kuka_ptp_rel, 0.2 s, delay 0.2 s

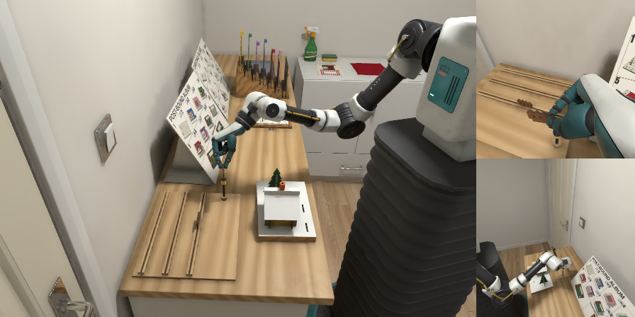R joints 13 21 100 36 -64 32, 546 -268 159, 18 55 -82, 96 -29 1, 0, tips 14 41 124, 16 54 126, 7 44 63, -10 42 56, -22 42 51. Torso joints 457. Base. Camera 730 614 810, -21 -79 -57, -97 25 0

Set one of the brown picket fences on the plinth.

PTP_REL {A1 0.10, A2 -0.94, A3 0.53, A4 -1.24, A5 -0.67, A6 0.11}
GRIP(0.6)
SET_base({forward 0.9, left 22.0, turn_left -1.46})
